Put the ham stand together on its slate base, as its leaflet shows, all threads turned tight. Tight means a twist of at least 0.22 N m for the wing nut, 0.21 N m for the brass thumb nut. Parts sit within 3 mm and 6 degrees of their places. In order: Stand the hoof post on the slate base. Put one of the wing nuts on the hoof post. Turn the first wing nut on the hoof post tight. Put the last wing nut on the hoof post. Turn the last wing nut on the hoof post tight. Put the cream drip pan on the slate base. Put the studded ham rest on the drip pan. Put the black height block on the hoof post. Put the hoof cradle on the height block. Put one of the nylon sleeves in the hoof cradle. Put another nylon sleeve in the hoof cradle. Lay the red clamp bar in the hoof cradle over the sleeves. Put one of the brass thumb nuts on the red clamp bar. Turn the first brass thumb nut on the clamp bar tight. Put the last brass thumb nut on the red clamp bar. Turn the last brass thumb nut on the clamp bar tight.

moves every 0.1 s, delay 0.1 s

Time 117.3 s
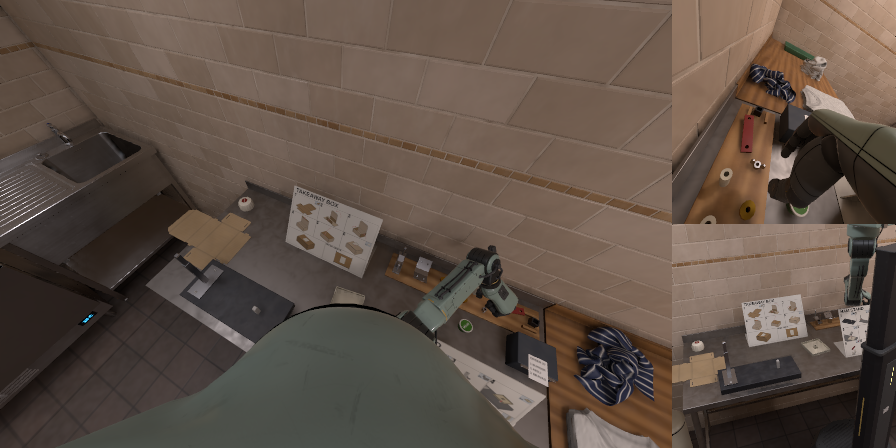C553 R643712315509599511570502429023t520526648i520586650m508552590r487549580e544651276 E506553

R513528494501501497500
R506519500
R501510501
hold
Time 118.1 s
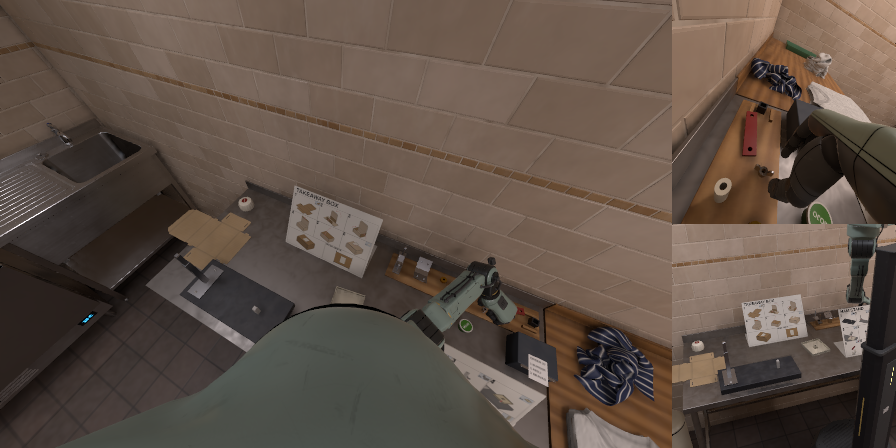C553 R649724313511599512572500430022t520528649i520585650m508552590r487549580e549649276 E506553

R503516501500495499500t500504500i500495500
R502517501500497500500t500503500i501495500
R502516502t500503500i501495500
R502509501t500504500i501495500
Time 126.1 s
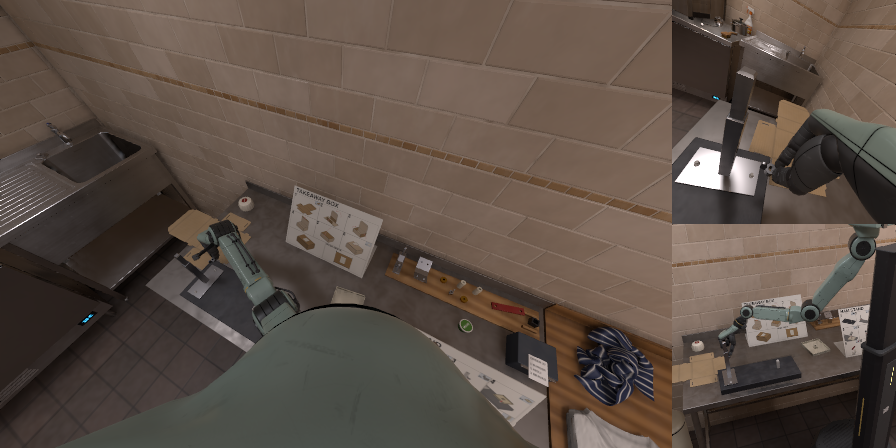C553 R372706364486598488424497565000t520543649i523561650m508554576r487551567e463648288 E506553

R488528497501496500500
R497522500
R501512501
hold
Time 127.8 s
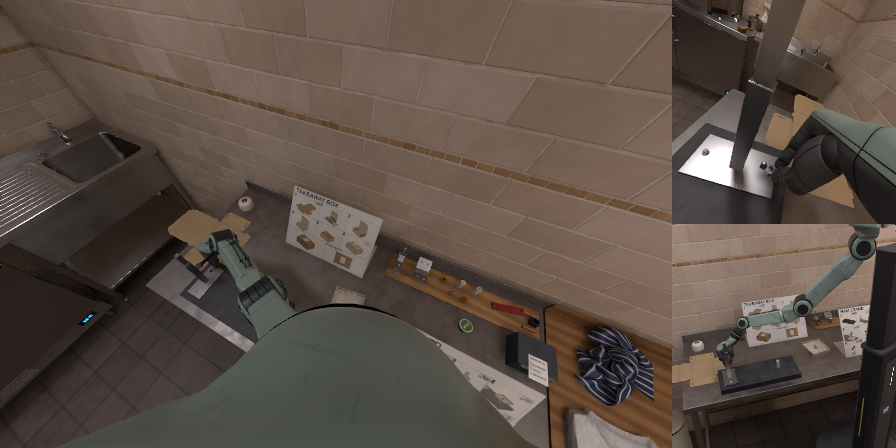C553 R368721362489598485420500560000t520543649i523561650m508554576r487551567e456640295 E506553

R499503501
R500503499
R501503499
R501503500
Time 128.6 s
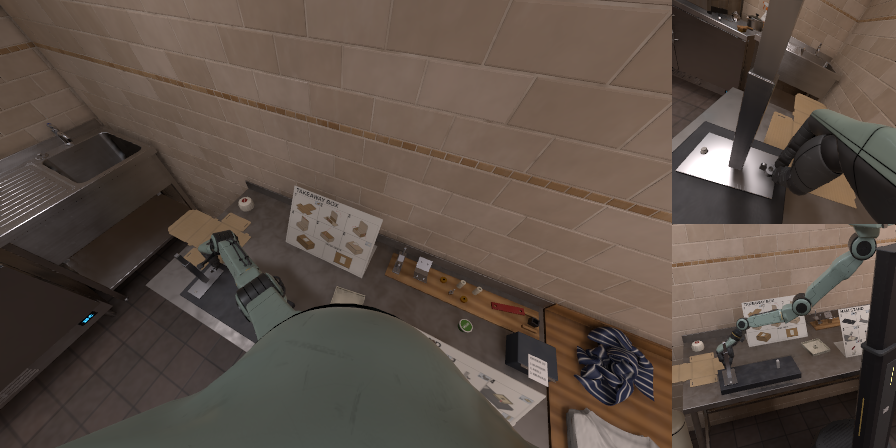C553 R368723363489598485420500560000t520543649i523561650m508554576r487551567e454638296 E506553

R504498495t500499500
R504498496t500498500i500499500
R504499496500500499500t500497500i500498499
R504499497501500499500i500497499
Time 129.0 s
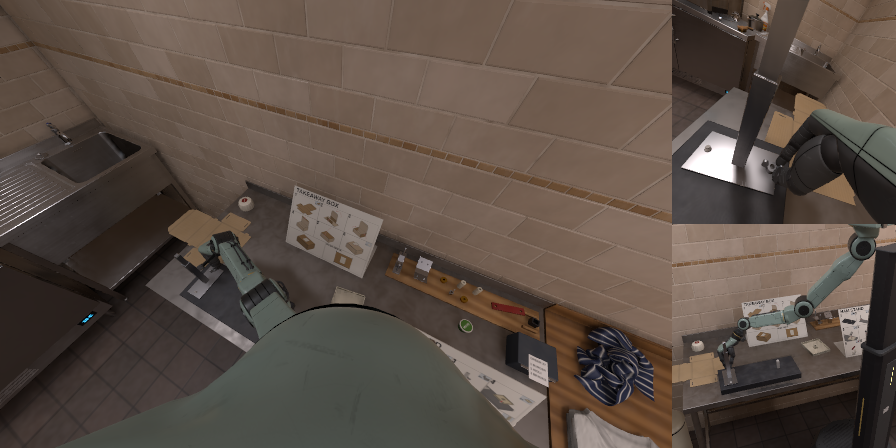C553 R369722361489598485420500561000t520543649i523567652m508554576r487551567e457641293 E506553

R505500497501500499500t500495500i500498500
R507500497t500493500i499504499m500499506r500498505
R511500496t500491500i499509498m500500507r500498506
R514501495t500490500i498516498m500500507r500499506
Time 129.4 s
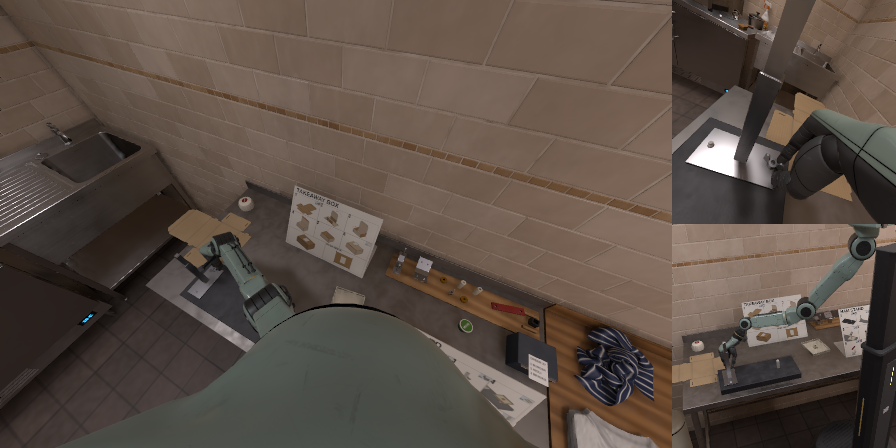C553 R371722360490599487420500561007t519537649i521573652m508554579r487550569e459644291 E506553

R514500492t500489500i498514495m500500503r500499507
R514500488t500488500i498513495m500500503r500499506
R510500484t500491500i498509496r500499505
R504500482t500495500i499504498m500499505
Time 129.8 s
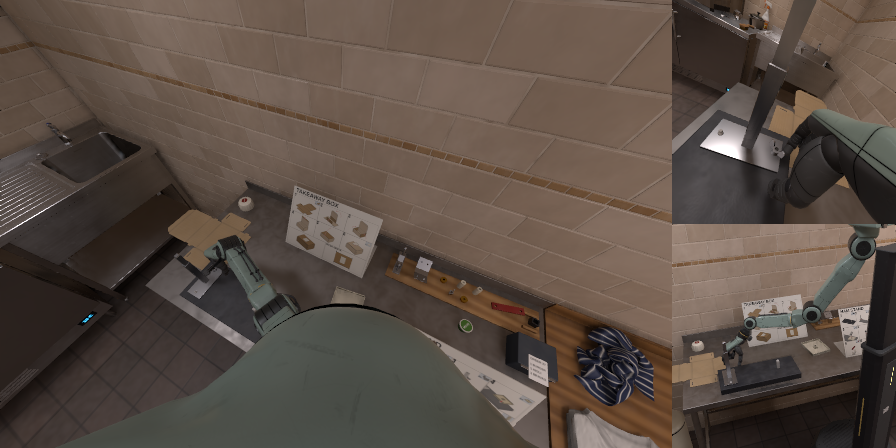C553 R377722356490599487421500561031t519524649i519594647m508554585r487549578e464649286 E506553

R497500483t500499500i500499500
R492500484t500502500i500495501r500500501
R487500489t500503500i500492502
R484501494t500503500i501489502
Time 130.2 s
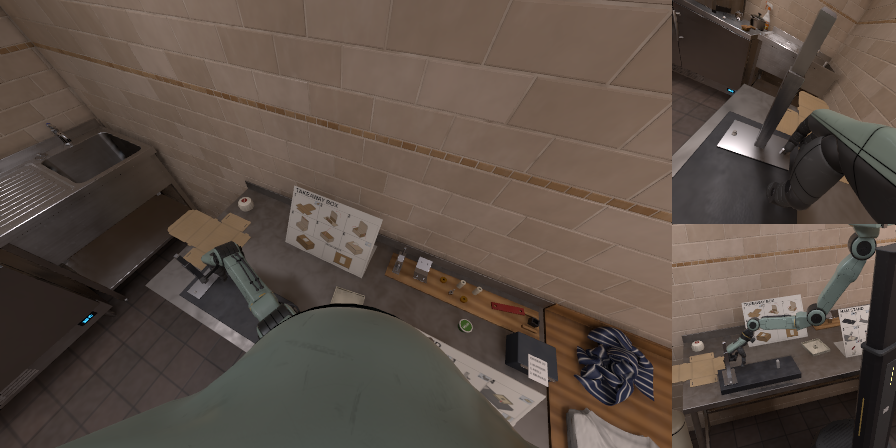C553 R375722350490599487421500561035t519522649i518600647m508553589r487548579e466653281 E506553

R484503500i501487502
R487501507i501489501
R491499512t500501500i500496501
R496499515i500500501
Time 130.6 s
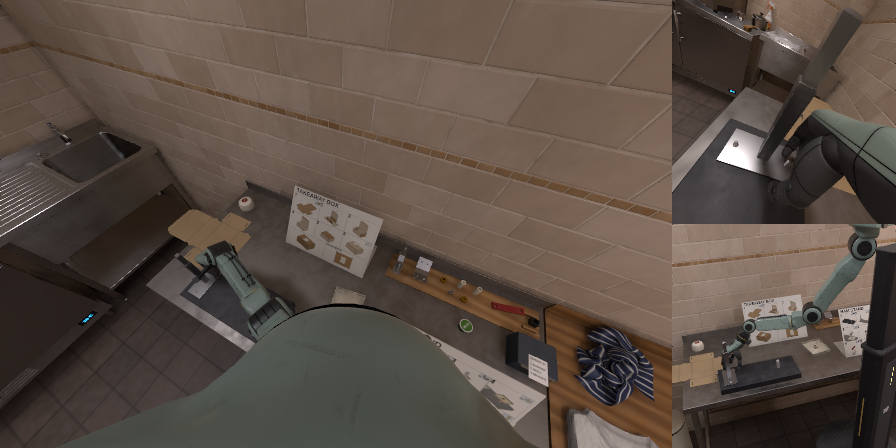C553 R369722352490599486421501561026t519524649i519586650m508553589r487548580e461649284 E506553

R502499516i500502500
R507499514i500501500
R511500510
R515500505
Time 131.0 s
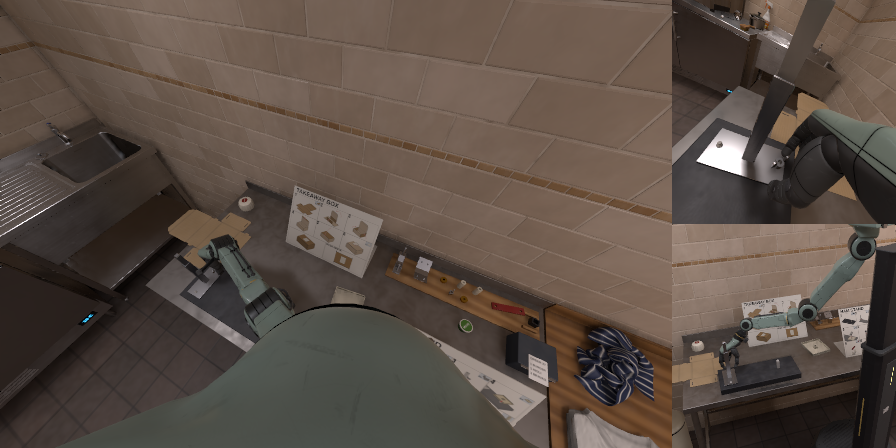C553 R371722358490599486420501561026t519525649i520588650m508553589r487548580e459645289 E506553

R517500500
R516500495
R512501489
R507501485i500496499
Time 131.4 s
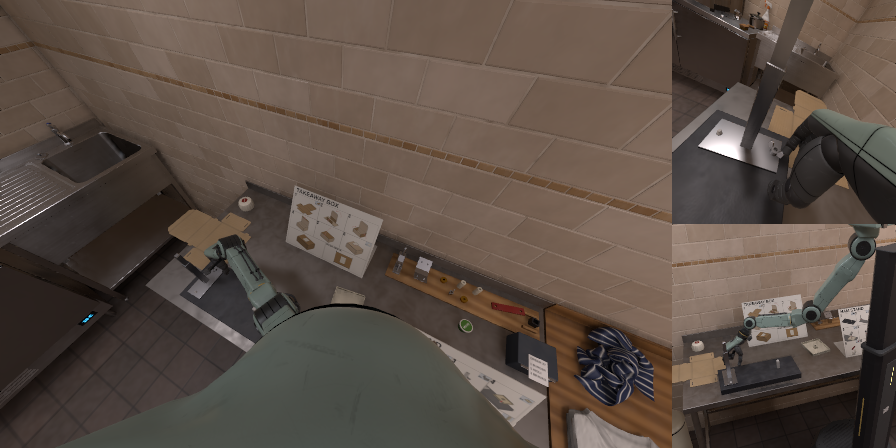C553 R377722357490599487421500561028t519525649i519591650m508553589r487548580e464649286 E506553

R501501483i500495499
R496500484
R490500487i500496500
R486500491i500497500
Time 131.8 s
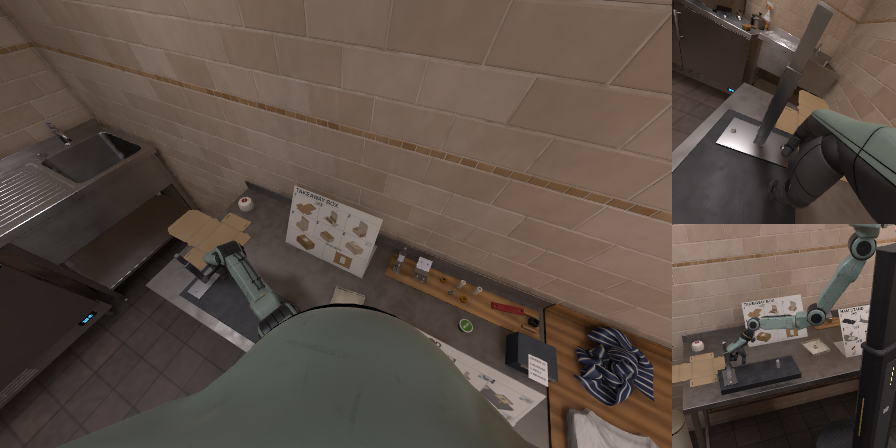C553 R377722351490599487421500561026t519525649i519587649m508553589r487548580e467653281 E506553

R484500497
R484500503
R486500508i500503501
R489500513i499505501
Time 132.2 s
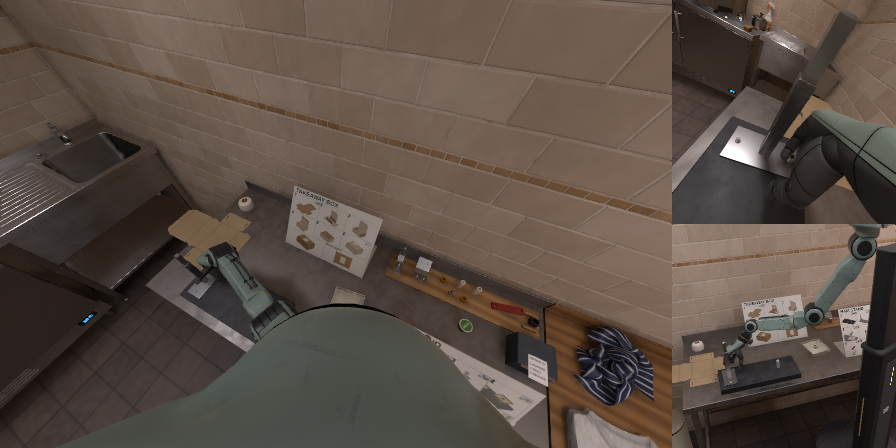C553 R371722350490599486421501561023t519525649i520582649m508553589r487548580e463651283 E506553

R495500516i499506501
R501500516i499507501
R508500515i499506500
R512499512i499505500
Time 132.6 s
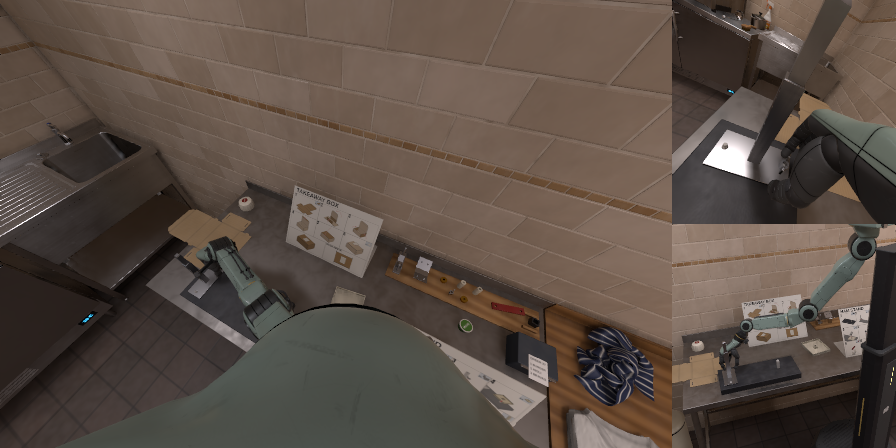C553 R369723356490599486420501560026t519525649i520587650m508553589r487548580e459646288 E506553

R516500506
R517501500
R516500495i499498500
R513500489i500496500
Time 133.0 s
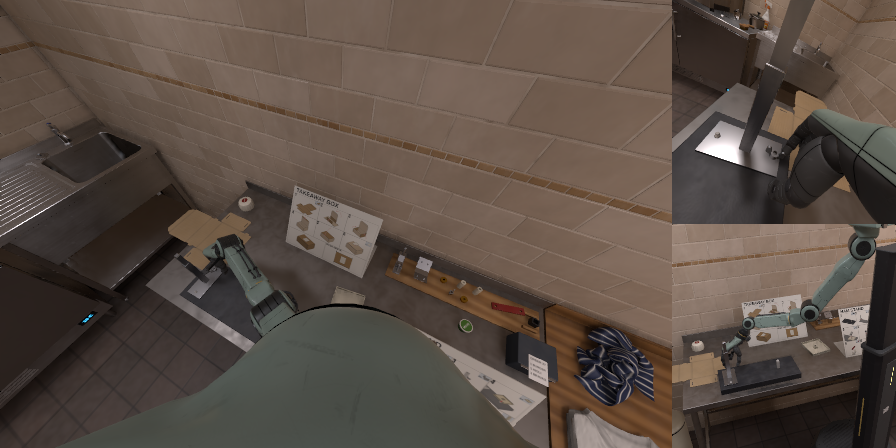C553 R376722358490599486420500561029t519525649i519593650m508553589r487548580e462647288 E506553

R507500486i500495499
R501501484i501493499
R495501484i501493499
R491500486i501493499
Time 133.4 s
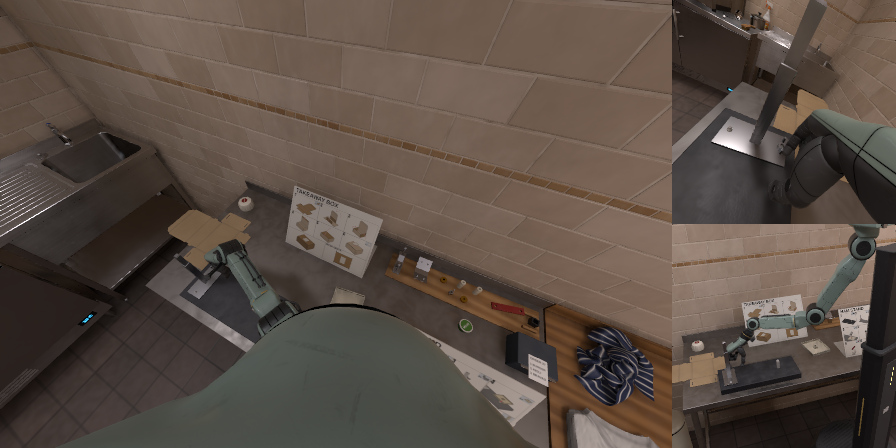C553 R378723352490599487421500561028t519525649i519590650m508553589r487548580e466652282 E506553

R486500491
R483500496
R483500503i500501501
R485500508
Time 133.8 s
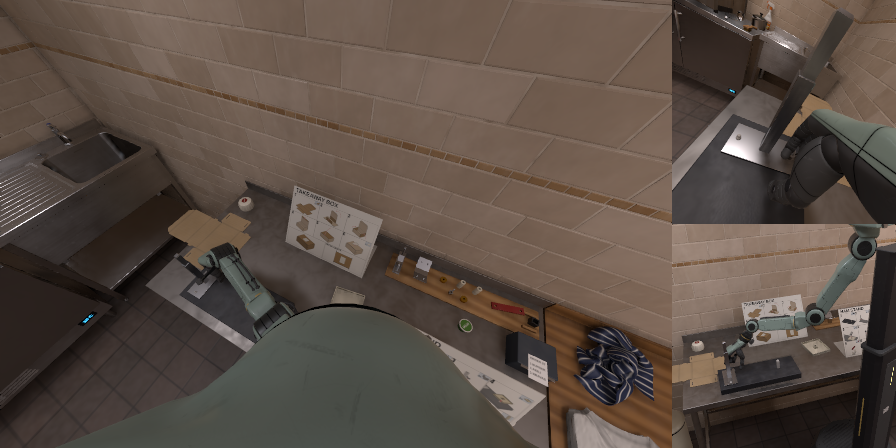C553 R372723349490599486421501561024t519525649i520582649m508553589r487548580e464652282 E506553

R490500512i499505501
R495500515i499506501
R502500516i499507501
R507500516i498507501
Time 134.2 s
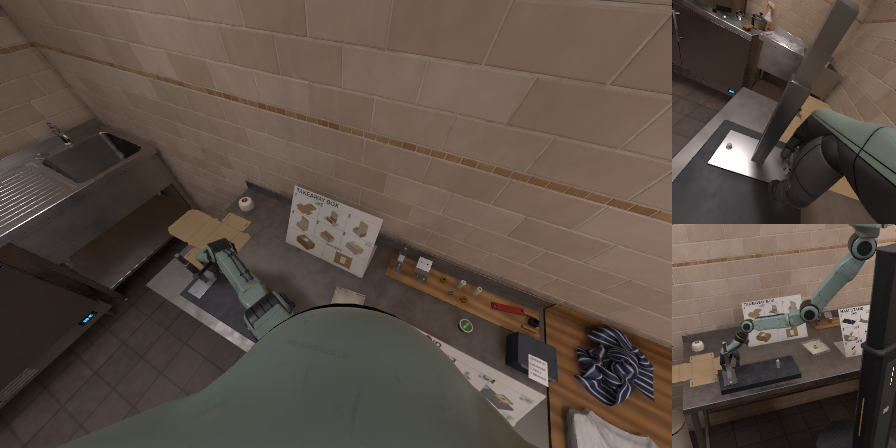C553 R369723354490599486420501560024t519525649i520584650m508553589r487548580e459647287 E506553

R512500512
R516500507i499503500
R518500500
R516500495i500499500
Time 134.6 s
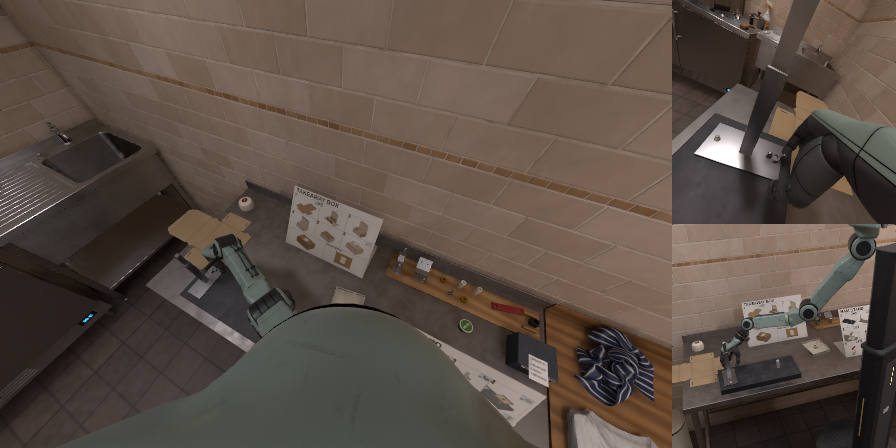C553 R374723358490599486420500560028t519525649i519592651m508553589r487548580e461646289 E506553

R512501489i500496500
R507500485i500495499
R501500483i500493499
R496501484i501492499
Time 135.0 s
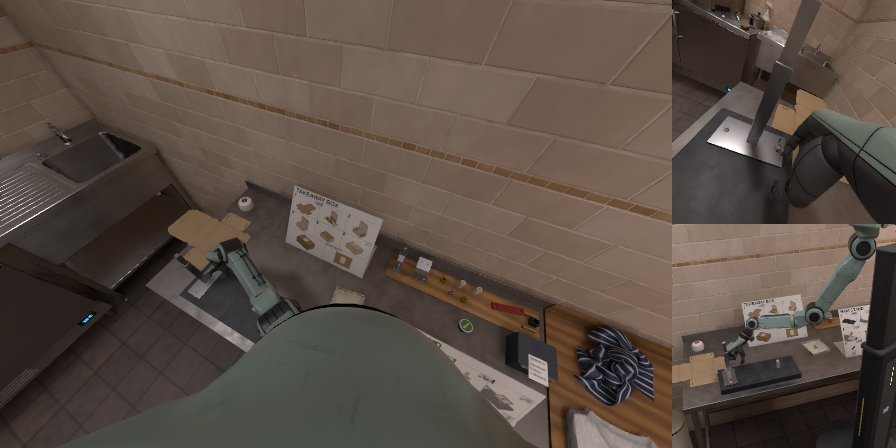C553 R378723353490599487421500561029t519525649i519593650m508553589r487548580e466651283 E506553

R490500487i501493499
R486500491
R483500497i500498500
R483500503
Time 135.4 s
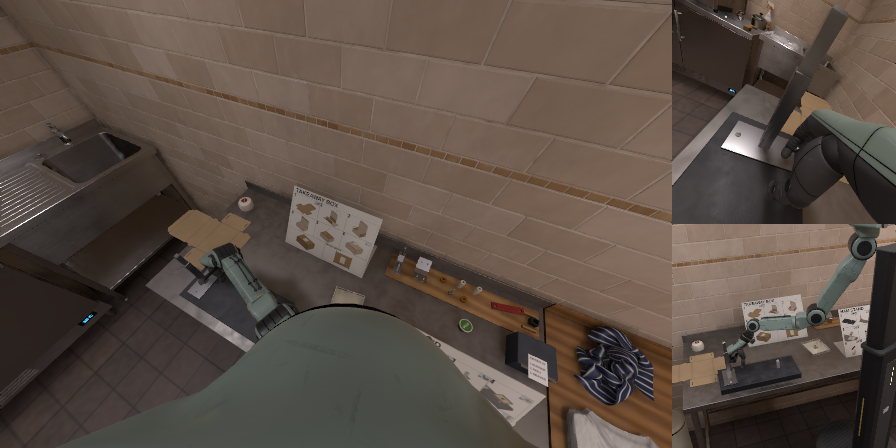C553 R374723349490599486421500561024t519525649i520584649m508553589r487548580e465652281 E506553

R486500508i499503501
R490500512i499505501
R496500515i499506501
R501500517i499507501
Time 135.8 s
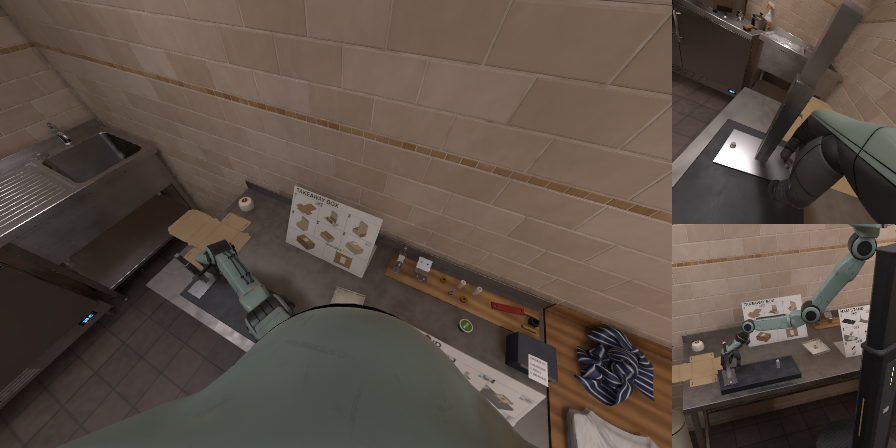C553 R369723353490599486420501561023t519525649i520582649m508553589r487548580e460648285 E506553

R507501515i499507501
R512500513i499506500
R517501507
R517501501
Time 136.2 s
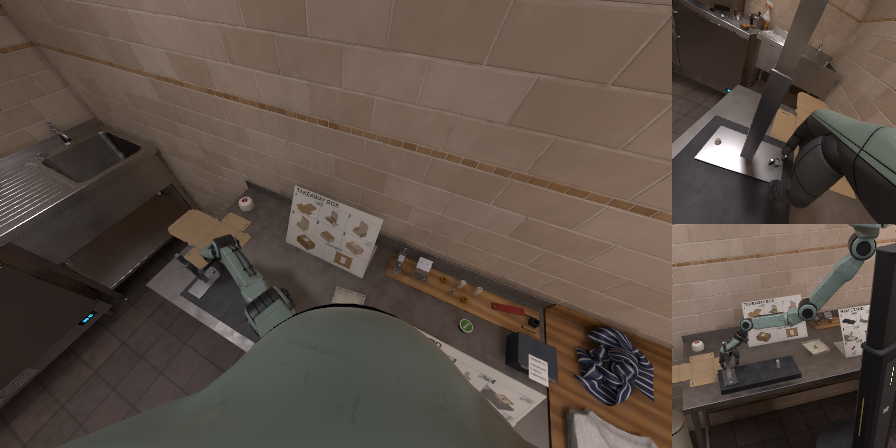C553 R372723358490599486420500560028t519525649i519591650m508553589r487548580e460645289 E506553

R514502496i499498500
R509501495i500496500
R504501496i500495500
Ri501494500
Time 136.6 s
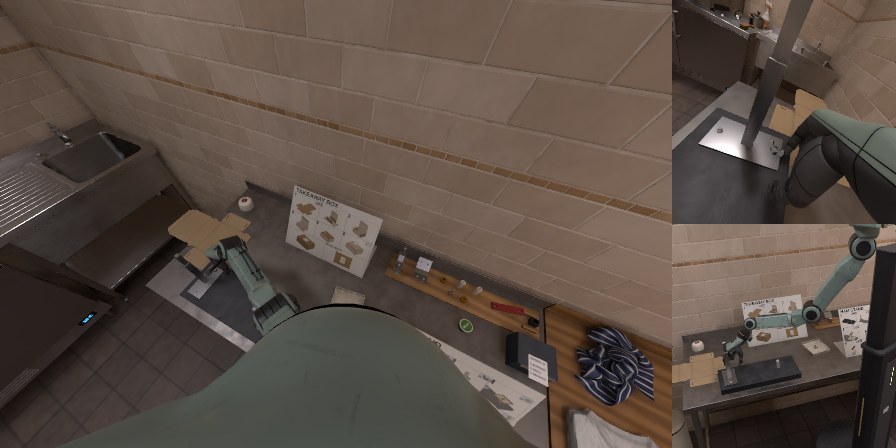C553 R377723357490599487420500561029t519525649i519593650m508553589r487548580e464649287 E506553

Ri501493500
Ri501493499
hold
R501499499i500494499
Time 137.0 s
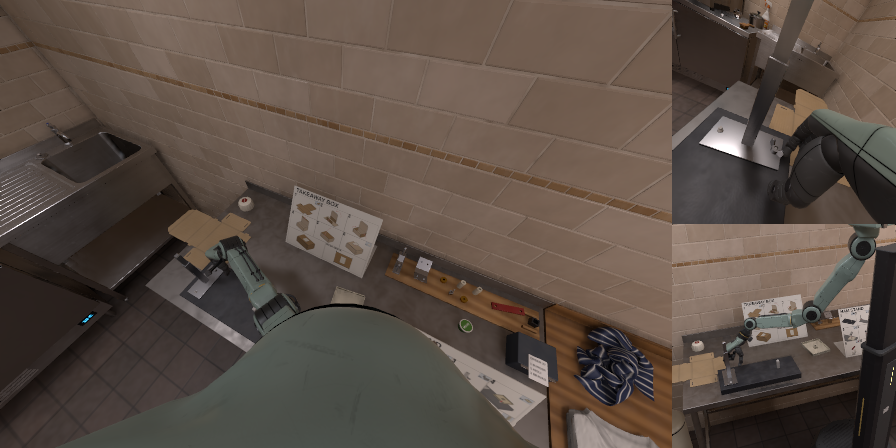C553 R377724357490599486421500561027t519525649i519589650m508553589r487548580e464649286 E506553

R501498499i500495499
R501498497
R503498495
R503498492
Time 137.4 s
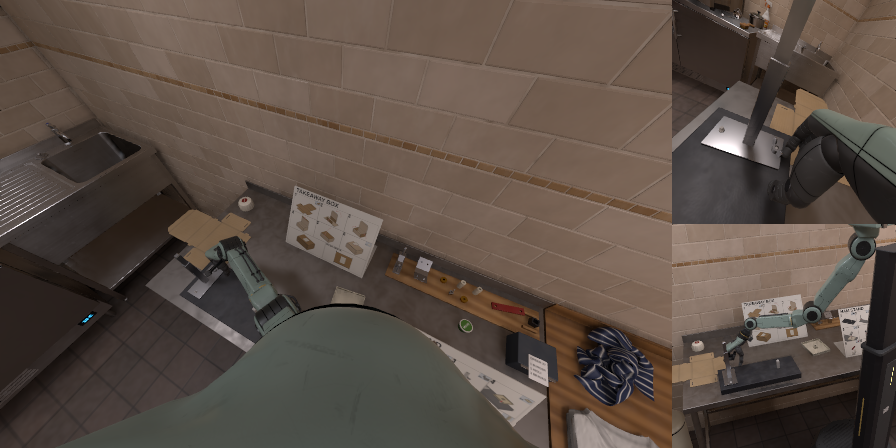C553 R377723356490599486421501561026t519525649i519587650m508553589r487548580e465650286 E506553

R503499489
R500500488i500497500
R496501488i500498500
R493501490
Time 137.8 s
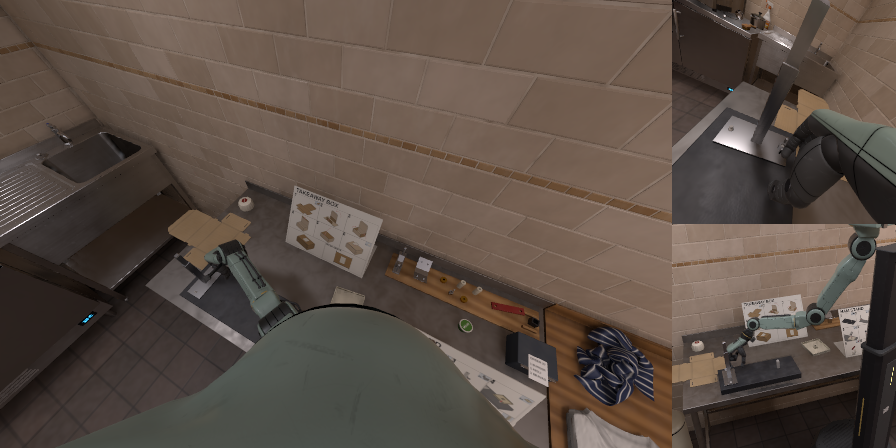C553 R378723352490599487421500561025t519525649i520585649m508553589r487548580e466652282 E506553

R491501492i500500501
R489501495i500501501
R488501498i500502501
R488501501i500503500
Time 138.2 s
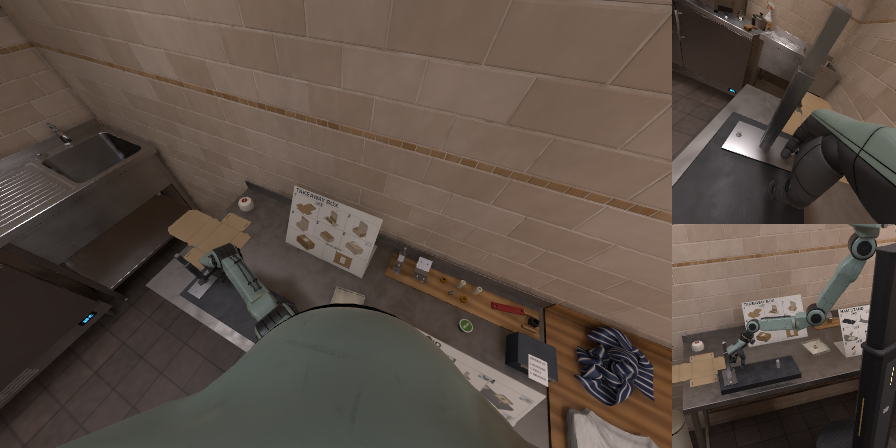C553 R374723349490599486421500561024t519525649i520584650m508553589r487548580e465652281 E506553

R488500504i500505500
R491500505
Ri499508501
Ri499510501
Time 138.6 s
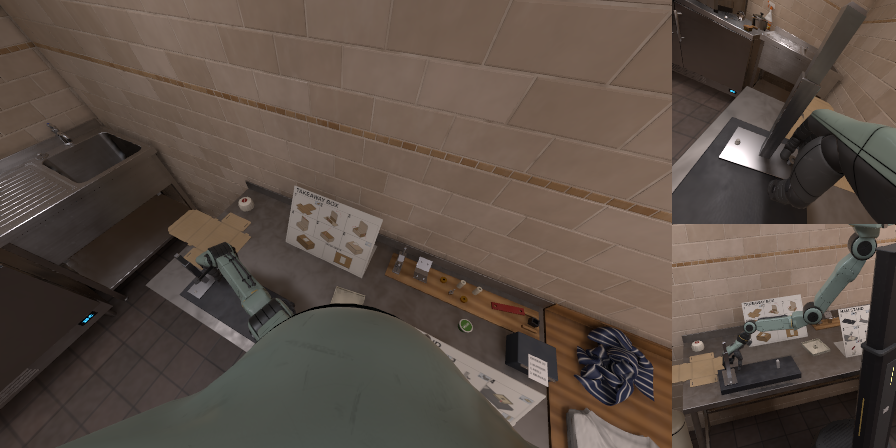C553 R370723350490599486420501561023t519525649i521581649m508553589r487548580e461650284 E506553

Ri498511501
Ri498512501
R502497500
R507493497i498512501
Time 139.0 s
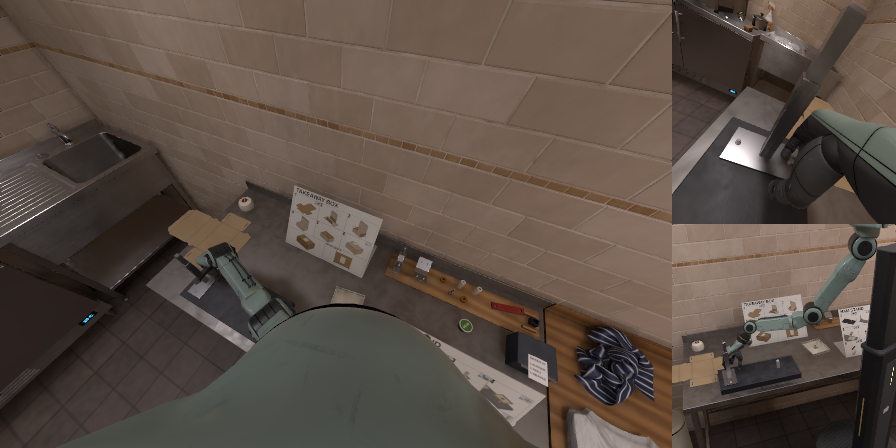C553 R370723350490599486420500561025t519525649i520585650m508553589r487548580e461649284 E506553

R505489498
R498487502i499505500
R492489509i500497499
R490495518i501494499
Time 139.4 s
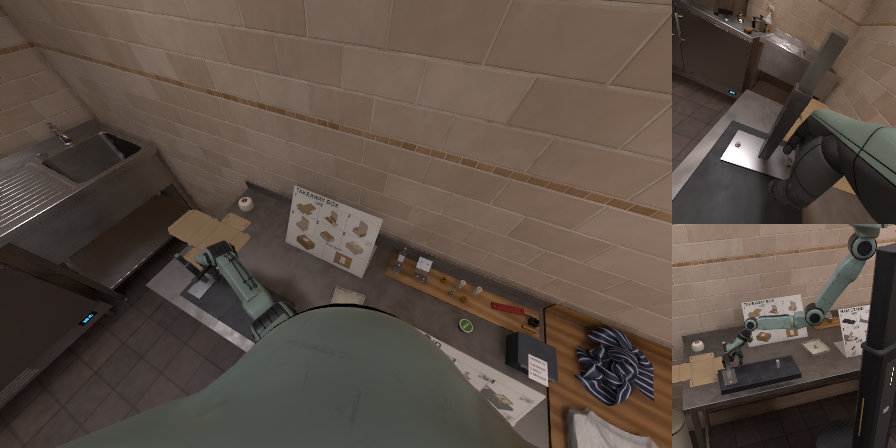C553 R370719350490599487421500561030t519525649i518595651m508553589r487548580e463651282 E506553

R496504521i501494500
R505510519
R513512513i500498500
R514509507
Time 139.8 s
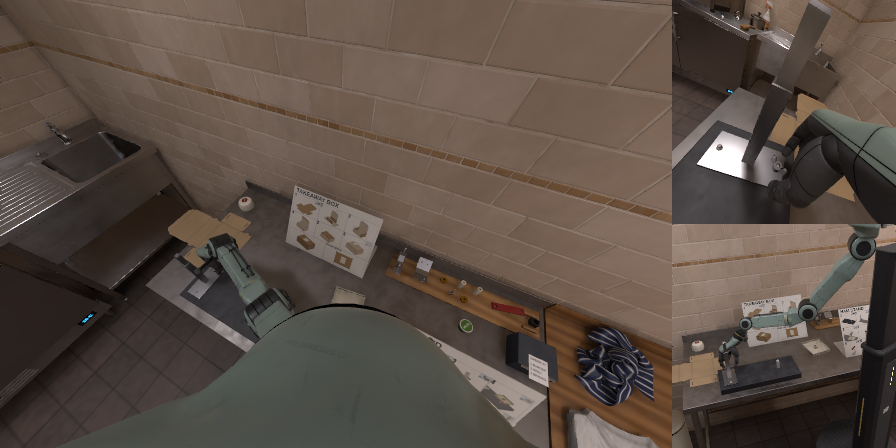C553 R371721358490599486420501561027t519525649i519589650m508553589r487548580e459646288 E506553

R513508501
R510505499
R506502497
R504501494
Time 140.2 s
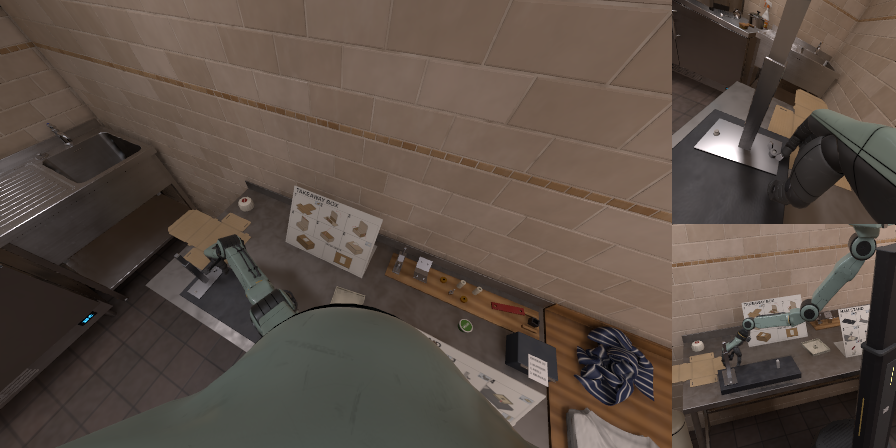C553 R375724359490599486421500561026t519525649i519588650m508553589r487548580e462647289 E506553

R502500492
R501499492i500499500
R502500491i501497500
R502501490i501494500
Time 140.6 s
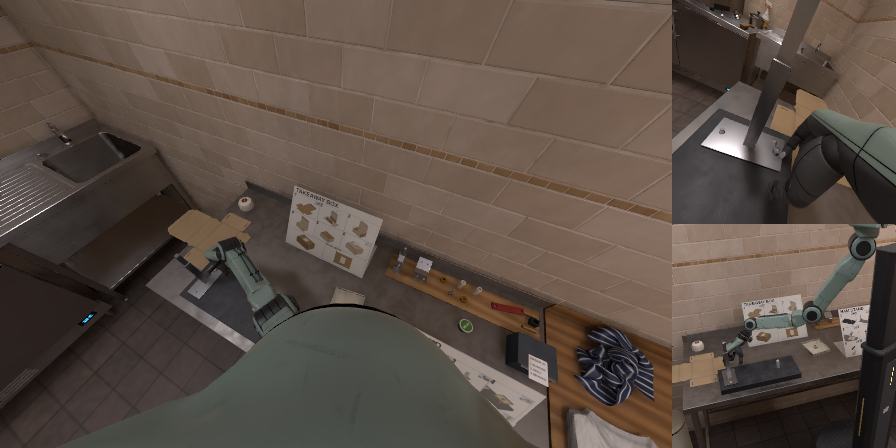C553 R376724356490599487421500561029t519525649i518593650m508553589r487548580e464649286 E506553

R502501489i501491499
R502501488i502488499
R501502489i502485499
Ri503482499
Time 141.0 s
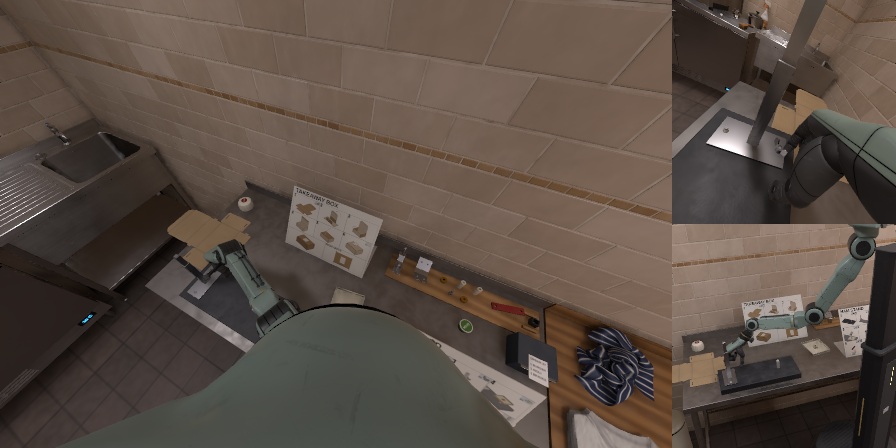C553 R377723353490599487421500562032t519525649i518598650m508553589r487548580e466651282 E506553

R500501491i503480498
R499501491i503478498
Ri504476497
R500502490i504475496
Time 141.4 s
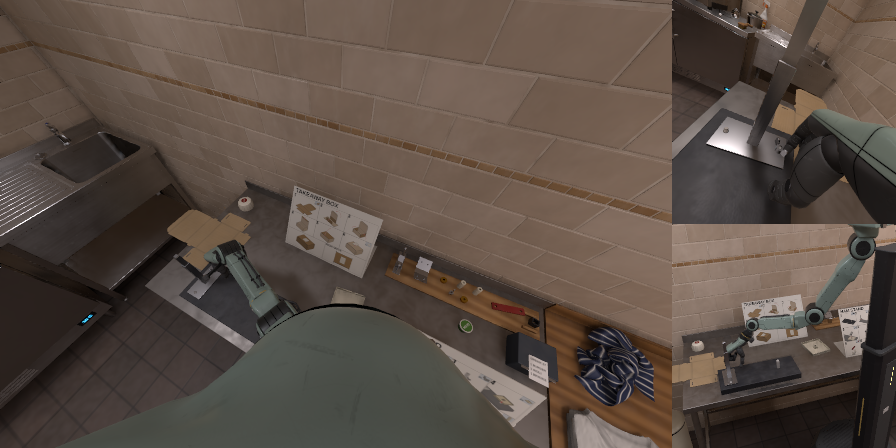C554 R377723353490599487422500562031t519525649i518597651m508553589r487548580e466652282 E506553

R500502487i504474496
R499501485i504473495
Ri505472495
Ri505470494
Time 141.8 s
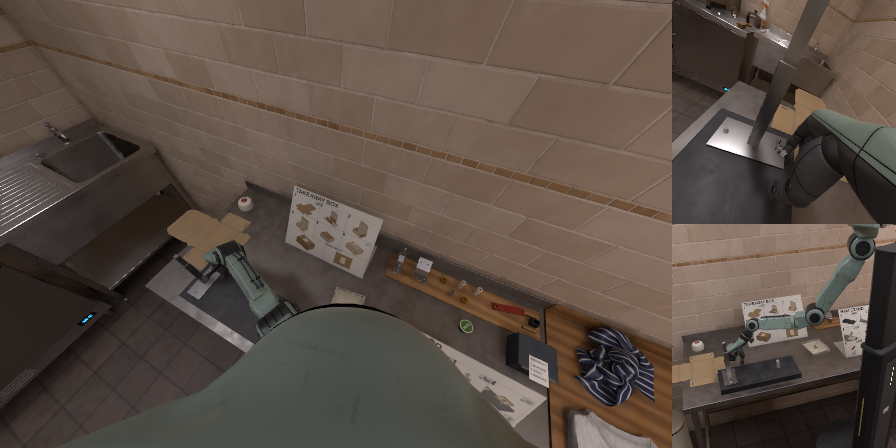C554 R377723352490599488422500563030t519525649i518596650m508553589r487548580e466652280 E506553

Ri505469494
Ri505468493
R499501487i506466493
R498501498i506465492
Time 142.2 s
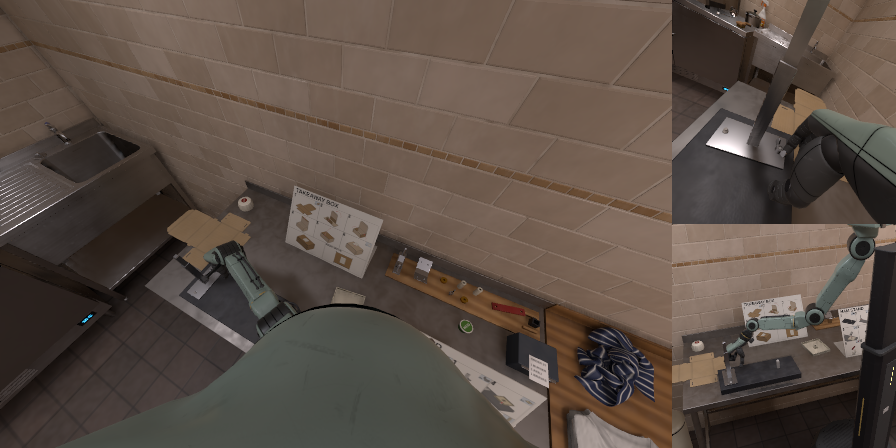C554 R377723353490599488422500563030t519525649i518595650m508553589r487548580e466652280 E506553

R496501510i506464492
R500501509
R506500501i504477493
R508500494i503484495
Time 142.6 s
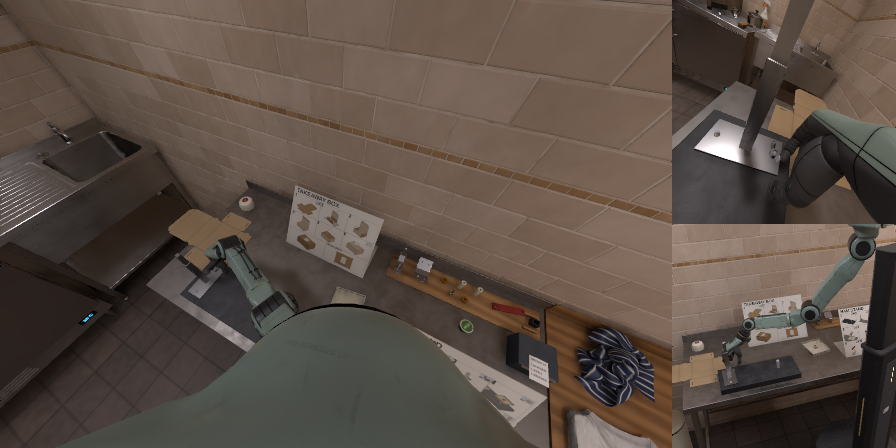C553 R376724358490599487421500562020t519525649i521575648m508553589r487548580e464648287 E506553

R507500490i502488496
R503501488i500502501
R500500492500500500500i497521506
R499500493i496523506
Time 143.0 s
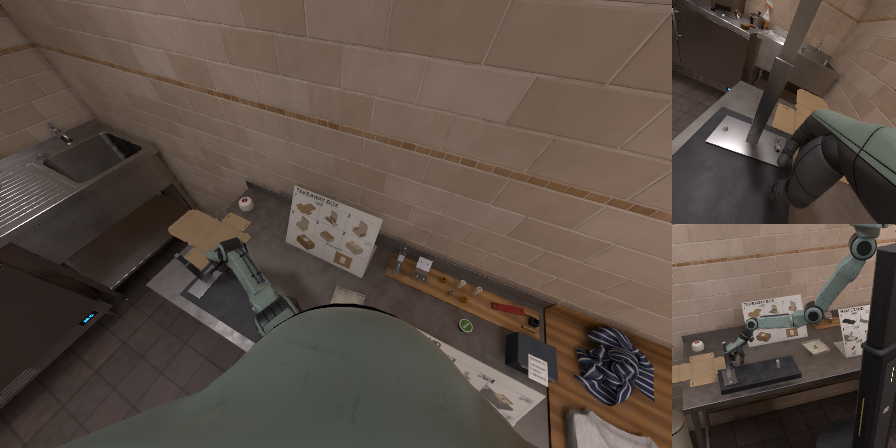C553 R377724355490599487421500561015t519525649i523566645m508553589r487548580e464650285 E506553

R500501493i497517503
R501501492i498514502
R499501492i498513501
R498501495i499510501
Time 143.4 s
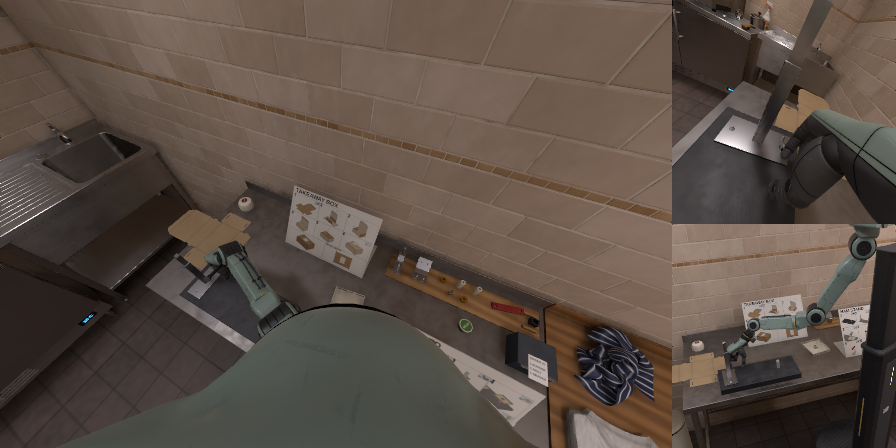C553 R377724352490599487421500561025t519525649i520585650m508553589r487548580e466652282 E506553

Ri499507500
hold
Ri499504500
Ri499503500
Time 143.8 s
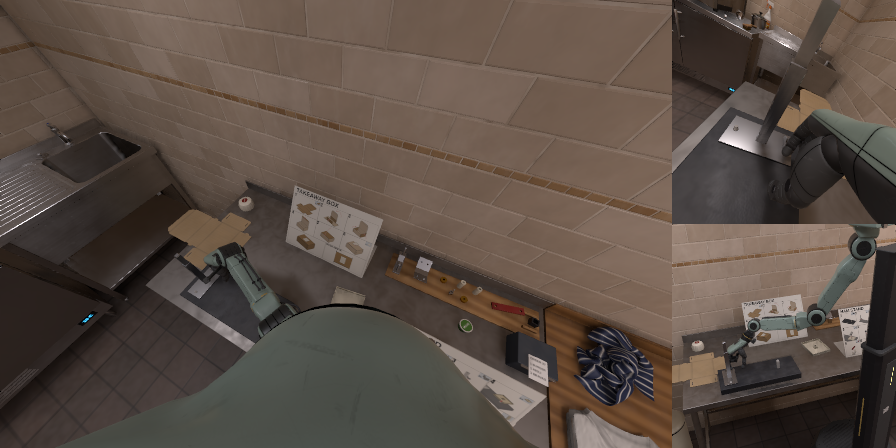C553 R378724351490599486421501561027t519525649i519590650m508553589r487548580e467653281 E506553

R497499499i499502500
R493498495i499501500
R490499494i500499500
R490500496i500497500
